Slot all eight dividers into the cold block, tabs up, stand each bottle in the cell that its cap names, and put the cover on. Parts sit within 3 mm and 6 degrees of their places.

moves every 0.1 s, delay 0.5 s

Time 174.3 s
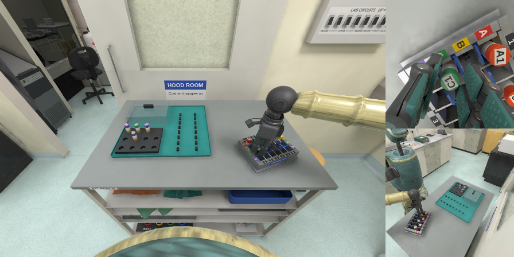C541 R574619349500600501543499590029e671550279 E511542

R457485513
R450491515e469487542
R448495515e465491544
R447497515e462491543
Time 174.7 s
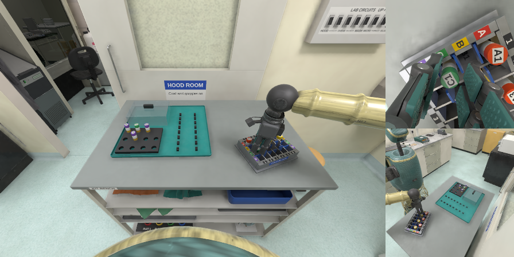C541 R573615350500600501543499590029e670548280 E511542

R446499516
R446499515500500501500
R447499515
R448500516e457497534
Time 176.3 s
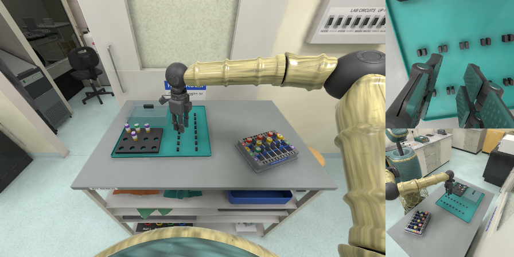C541 R485609376500600500543500590029e594536338 E511542

R449503516
R451504515
R457506513
R466508511
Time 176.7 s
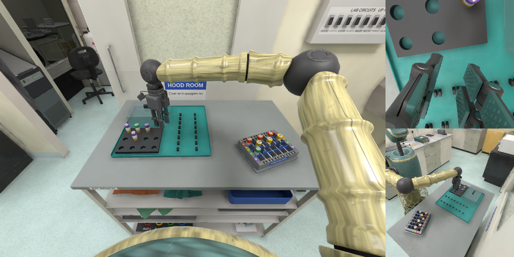C541 R461609383501600499543500590029e570538343 E511542

R478510508
R490509505
R497506503
R500503501
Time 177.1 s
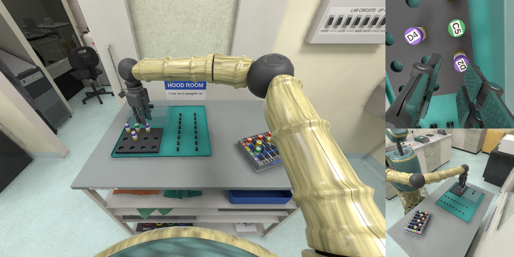C541 R439610390501600499543500590029e547542345 E511542

R500501500
hold
hold
R501507500
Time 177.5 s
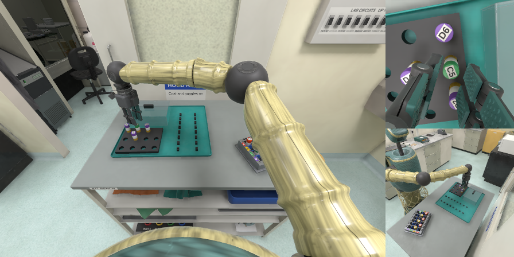C541 R431614392500600500543500590029e540546344 E511542

R501514500
R500514500
R500510500
R500505499
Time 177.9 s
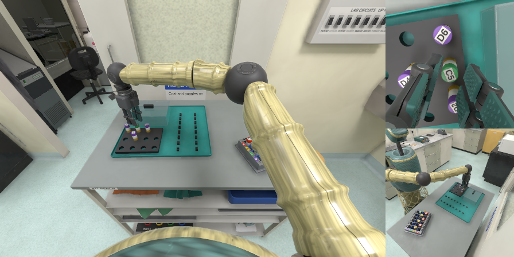C541 R431615393500600500543500590029e540546345 E511542

hold
R500500500
hold
R500500500500499500487
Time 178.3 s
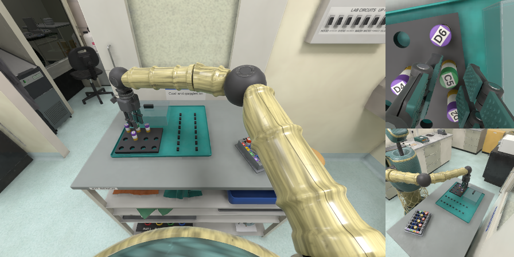C541 R431620393500600500543500590029e540548345 E511542

hold
hold
hold
hold
R500499500500500500496
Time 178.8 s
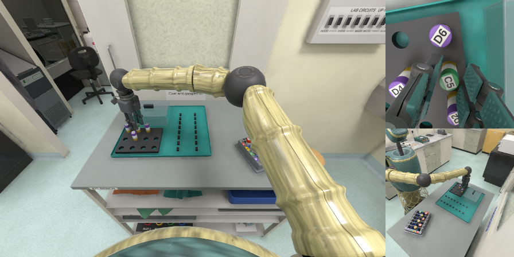C541 R431621393500600500543500590029e540549345 E511542

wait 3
R500492499
R500481499
R504468499
R511460498
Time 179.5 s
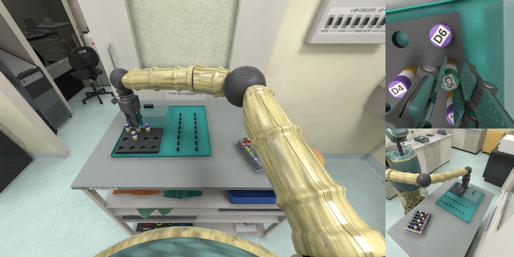C541 R431620393500600500542500591020e540549345 E511542

R524459496
R537464493
R546474491
R551483491
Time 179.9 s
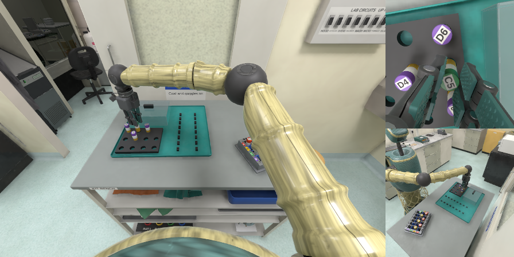C541 R432613392500600500542500591020e541545344 E511542

R553491490
R554496490
R555499490
R555500490e553502491
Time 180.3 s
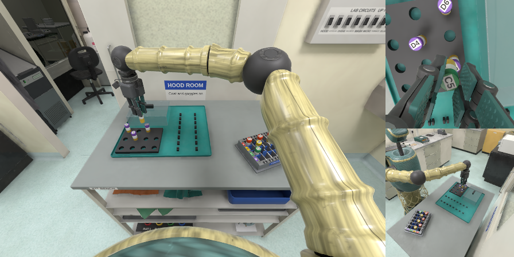C541 R446597390500600501542499591020e557535343 E511542

R555501490e552501488
R555502490e552501485
R554501489e550502483
R554501489e549502481
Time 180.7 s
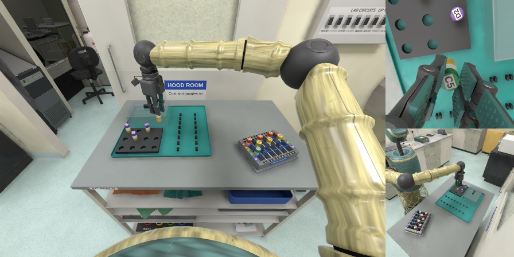C541 R469595385500600501542499591020e581531339 E511542

R555501490e548502479
R555501490e547503477
R554501490e546505475
R554501490e544506474
